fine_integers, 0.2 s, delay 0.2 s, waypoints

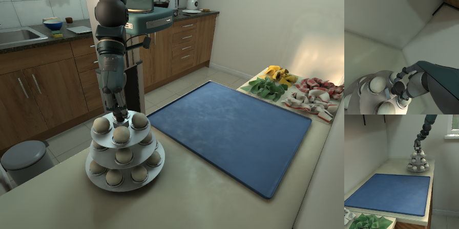R 378 -482 204, 0 0 -100, 53 -85 0, 4, tips -2 33 125, 30 61 125, 6 44 70. Base. Camera 701 -770 494, -40 70 -59, 85 52 3
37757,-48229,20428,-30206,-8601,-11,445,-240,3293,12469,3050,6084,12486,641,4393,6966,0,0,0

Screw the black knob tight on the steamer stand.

37751,-48248,20405,-30177,-8728,-55,0,1143,3875,12300,2185,5475,12225,639,4392,6977,0,-2,-3
